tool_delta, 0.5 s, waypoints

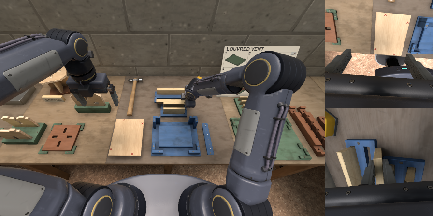R 142 648 531, 0 91 42, 0 42 -91, 14. L -231 414 334, 0 100 0, 100 0 0, 110. Base. Head 0 53. Camera 700, 0 80 60, 100 0 0

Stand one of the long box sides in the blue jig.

R500495503480501500486 L500500500 B500500500
